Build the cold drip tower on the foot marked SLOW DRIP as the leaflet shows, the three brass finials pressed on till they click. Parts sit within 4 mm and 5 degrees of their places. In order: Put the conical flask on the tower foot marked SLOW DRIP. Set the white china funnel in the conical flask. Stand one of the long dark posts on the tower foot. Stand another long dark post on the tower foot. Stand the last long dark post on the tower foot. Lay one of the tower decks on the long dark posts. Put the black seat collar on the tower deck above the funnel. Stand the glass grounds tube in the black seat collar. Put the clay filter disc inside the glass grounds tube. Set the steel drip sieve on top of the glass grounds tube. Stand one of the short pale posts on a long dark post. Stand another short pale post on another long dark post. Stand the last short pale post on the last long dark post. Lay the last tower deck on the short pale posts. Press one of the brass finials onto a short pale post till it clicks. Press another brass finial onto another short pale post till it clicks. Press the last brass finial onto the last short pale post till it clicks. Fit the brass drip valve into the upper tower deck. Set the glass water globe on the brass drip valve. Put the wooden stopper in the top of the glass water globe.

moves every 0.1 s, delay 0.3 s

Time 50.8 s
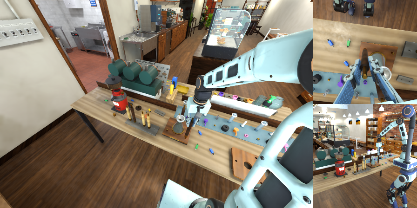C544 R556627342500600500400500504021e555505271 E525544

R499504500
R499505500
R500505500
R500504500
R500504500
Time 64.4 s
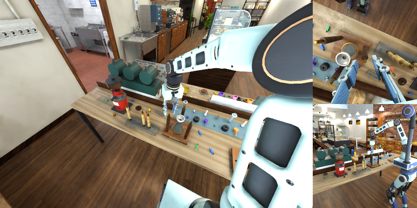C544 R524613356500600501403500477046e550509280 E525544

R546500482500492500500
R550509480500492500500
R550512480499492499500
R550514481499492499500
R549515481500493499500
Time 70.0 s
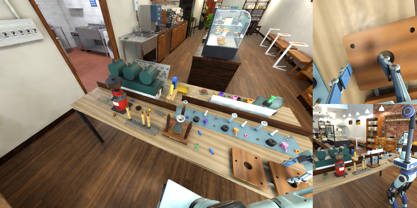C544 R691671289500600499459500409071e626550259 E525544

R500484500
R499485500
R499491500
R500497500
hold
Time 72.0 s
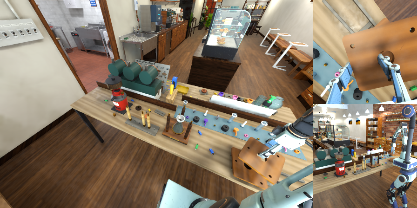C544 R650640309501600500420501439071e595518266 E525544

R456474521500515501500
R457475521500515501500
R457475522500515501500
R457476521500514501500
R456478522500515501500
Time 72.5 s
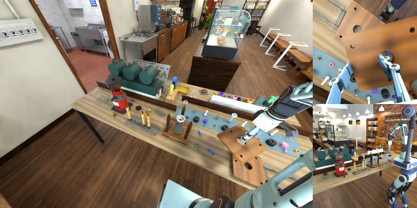C544 R626627321500600499407500464071e578509267 E525544

R455480522500515501500
R454482523500515501500
R454485524500516501500
R453488524500516501500
R452491524500516501500
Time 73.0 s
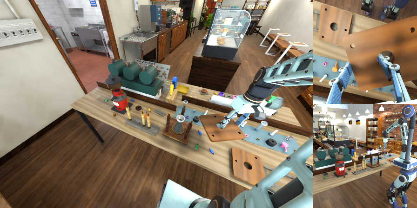C544 R601615333501600500400500492071e565505265 E525544

R452496523500516501500
R451501524501517501500
R455506522501516501500
R459509520501514501500
R469509515500510501500
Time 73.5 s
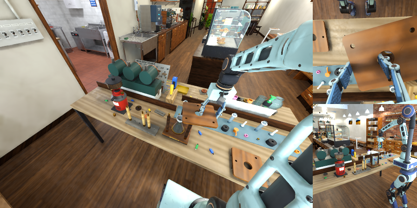C544 R575610346501600499403501523071e558504268 E525544

R480507510500506501500
R491504505501503502500
hold
hold
R500499499500500500500
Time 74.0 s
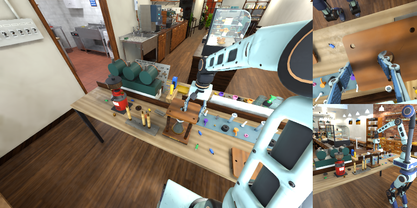C544 R558615355500600499409501542071e555507275 E525544

hold
hold
hold
R501501500
R501504501
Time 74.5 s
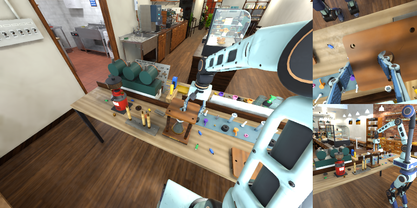C544 R558615355500600500409500543071e555507276 E525544

R500505501500501500500
R500505501
R500505500
R500505500
R500504500
R500504500
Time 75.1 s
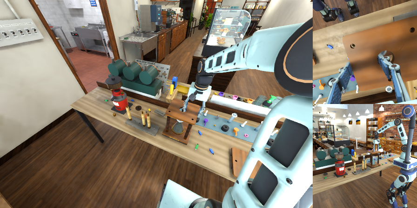C544 R558617355500600499410500543071e555507277 E525544

R500504500
R500504500
R500505500
R500505500
R500505500
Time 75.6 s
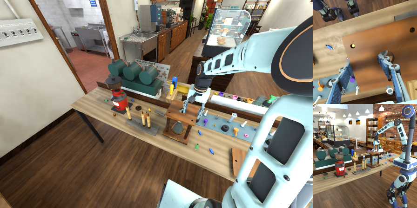C544 R558620355500600499410500543071e555508278 E525544

R500505500
R500505500
R500504500
R500504500
R500504500
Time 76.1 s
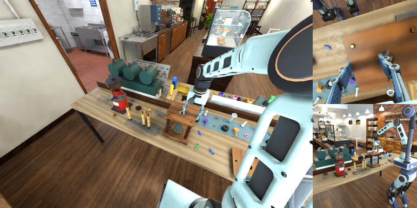C544 R558623355500600499410500543071e555509279 E525544

R500505500
R500504500
R500502500
hold
hold
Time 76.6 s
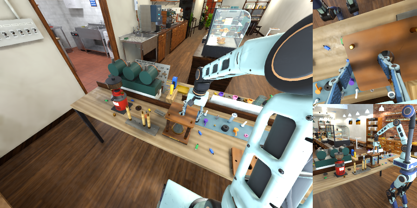C544 R558626355500600499410500543071e556509281 E525544

R500501500500500500513
hold
hold
hold
hold
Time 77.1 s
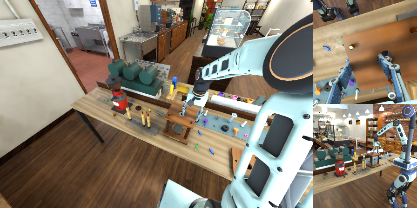C544 R558626355500600499410500543071e556510281 E525544

hold
hold
hold
R500496500
R500490500
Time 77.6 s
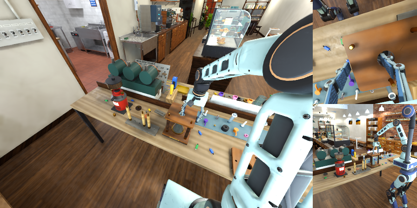C544 R558626355500600499410500543084e556510281 E525544

R501483500500499500500
R503477501500498500500
R508480503499495501492
R515489507498490501500
R521497509497487501500
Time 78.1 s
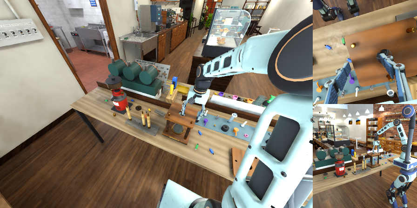C544 R558621355500600499409500542084e555509279 E525544

R524500510496485501500
R526500511496483500500
R527500511497482500500
R526500510497483500500
R526500510496484500500
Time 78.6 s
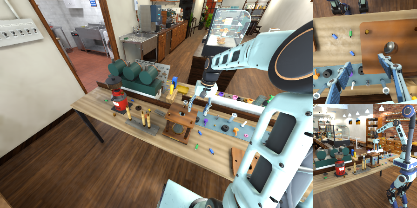C544 R568616360499600494402500521076e560511283 E525544

R523501509497486500500
R517501507498489500500
R513500505498491499500
R512500505498492499500
R515502507498490499500
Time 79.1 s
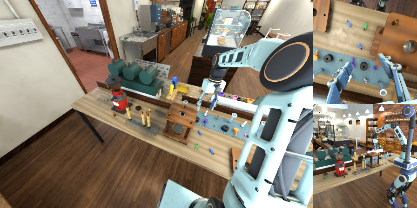C544 R582617365501599487400499491076e567518291 E525544

R521503509498487499500
R524505510497485499500
R526508510497483499500
R526512510497483498500
R526515510497483498500
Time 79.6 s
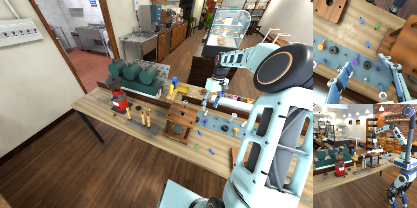C544 R591617369505599484404500471076e571523296 E525544

R524518510497484498500
R522521510498485497500
R518521508498487497500
R512516505499491498500
R507509503500494499500
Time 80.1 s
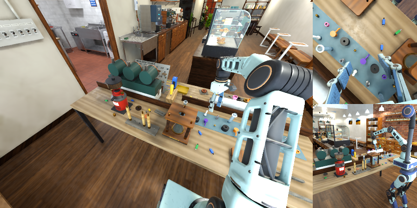C544 R605625374513597480418499442076e576533304 E525544

R503504501
hold
hold
hold
B502498500
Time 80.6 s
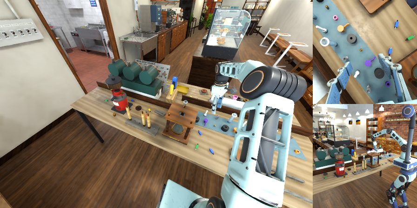C544 R610631376518597481427500432076e578538308 E525544

B507494500
B515488500
B522482500
B528476501
B533472501
B537469501
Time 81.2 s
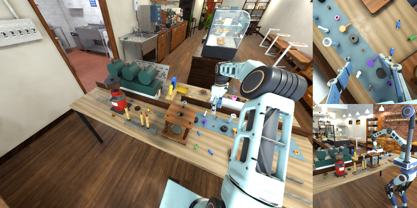C543 R610631376518597481426500432076e578538308 E525544

B539467500
B540465500
B540465500
B538468501
R500500500 B534471501
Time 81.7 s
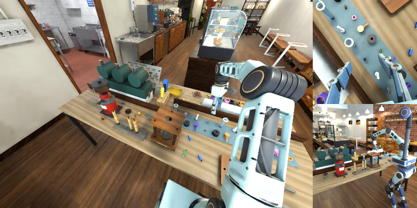C544 R610631376518597481426500432076e578538308 E525544

B529475501
B524479500
B518484500
B511490500
hold
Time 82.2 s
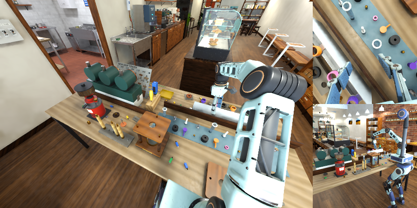C544 R610631376517597481426500432076e578538308 E525544

hold
hold
hold
hold
hold
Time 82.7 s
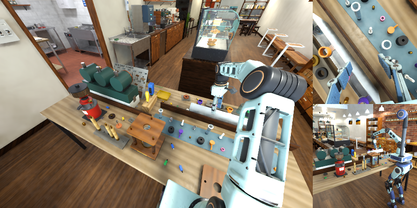C544 R610631376518597481426500432076e578538308 E525544

R502499504500497500500
R504499509499494499500
R506498515498490498500
R508497520498486498500
R510496523499483498500
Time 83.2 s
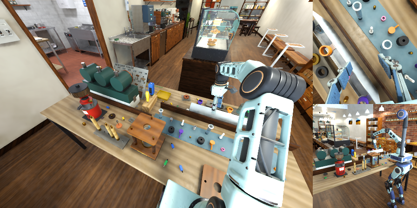C544 R610631377518596481428500430076e578539308 E525544

R512496524499482497500
R511497525499483497500
R511497526499482497500
R512498524499482496500
R512499523499482496500
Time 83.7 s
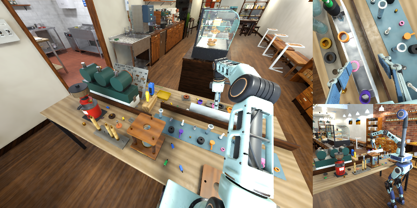C544 R615629389527595484451500413076e577548314 E525544

R512500522500482496500
R513502522500482496500
R514503519500483496500
R515506518500483497500
R516508516501482497500
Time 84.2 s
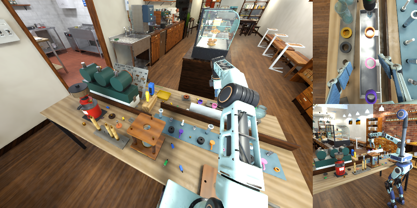C544 R622629402537593493484500401076e575559321 E525544

R516511515501482497500
R517512512501482496500
R518516510501482496500
R519518507502482497500
R519520505502482497500
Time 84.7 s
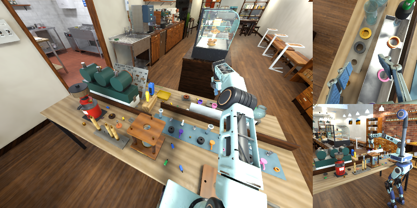C544 R630633411542590507517499401076e577564322 E525544

R520522503502483497500
R519523501502485498500
R515520499502489499500
R510513499501492499500
R505506499
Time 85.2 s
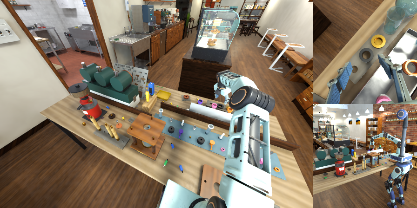C544 R641644414543588523548499413076e585560317 E525544

hold
hold
hold
hold
hold
R499500500
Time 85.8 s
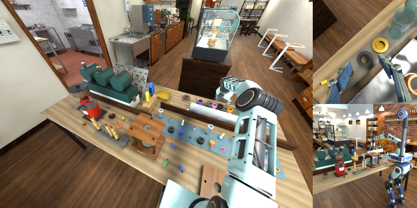C544 R644649413541587528557500418076e590560314 E525544

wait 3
R501505501500499500500
R502511502
R505518504
R507520506
R508520506
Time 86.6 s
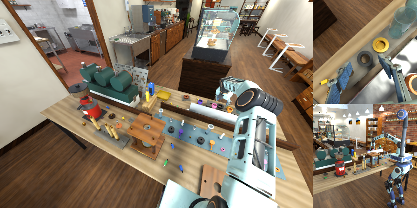C544 R645650413541587528557500418076e590561314 E525544

R508517506501500499500
R507514505
R505511504
R503506502
hold
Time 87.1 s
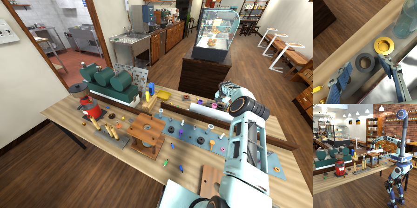C544 R648661416541587529557500418076e590572317 E525544

hold
R501500500500500500470
hold
hold
hold
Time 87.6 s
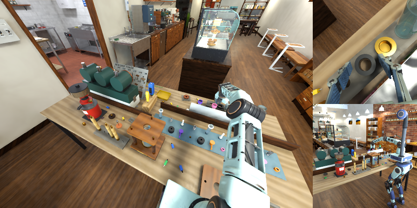C544 R649663417541586529557500418076e590576318 E525544

hold
hold
R500499500
R500493500
R500486500
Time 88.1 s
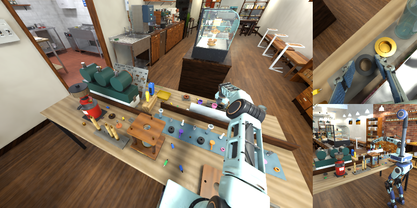C544 R649663417541586529557500418056e590577318 E525544

R499483500
R499483500
R500490500
R500496500
R500500500
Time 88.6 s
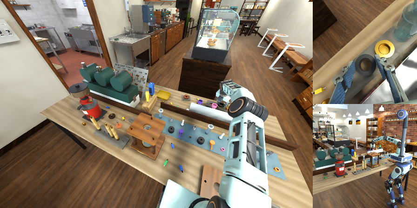C544 R649657417541586529557500418056e590573318 E525544

hold
R500499499
R497493496500502500500
R493486492500504500500
R488475487500506500500
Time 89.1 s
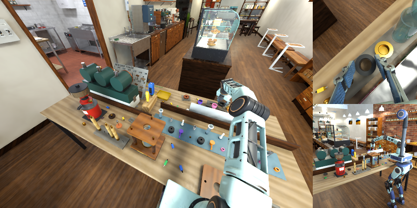C544 R649655417541586529557500418056e590572317 E525544

R484467481499509501500
R480460477499511501500
R478460475499512500500e487459486
R475460474499513500500e484461485
R474462474499513501500e481465486
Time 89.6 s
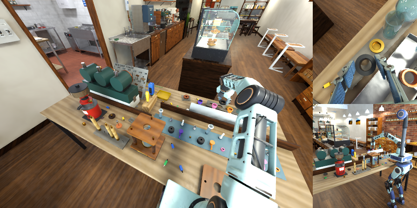C544 R644643410544586524548500412056e588557314 E525544

R471465474499514501500
R469467474499515501500
R466469473499515500500
R464472473499515500500
R462475473499516500500
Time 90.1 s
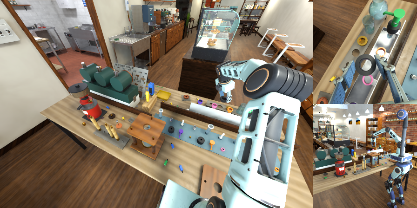C544 R630622396549586513525501403056e578536306 E525544

R460479473499517501500
R458482473499517501500
R456485473499517501500
R454488473499518501500
R454491474499518501500
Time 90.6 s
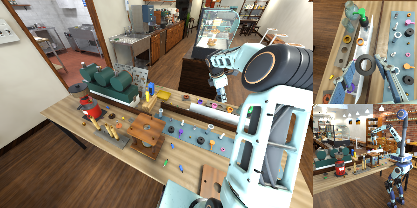C544 R610608381550586499495501400056e565523299 E525544

R453494475499517500500
R452497475499517500500
R451499476499518501500
R452501476499518501500
R451501476499517501500
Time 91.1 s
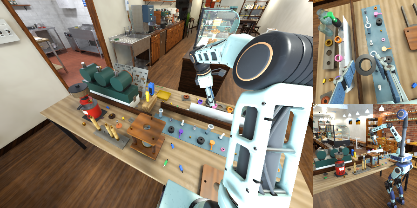C544 R585603367547586483464501407056e555518294 E525544

R450501477499517501500
R451502479499517501500
R450504479499518501500
R450505480499518501500
R450505481500517501500
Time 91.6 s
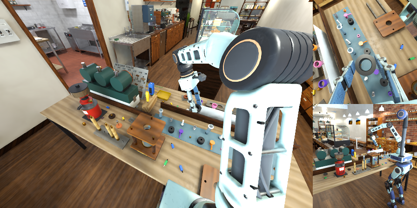C544 R558603354539587469436501423056e547516293 E525544

R450506483500517501500
R450507484499517501500
R449508486499517501500
R448509487500517501500
R448510489500517501500
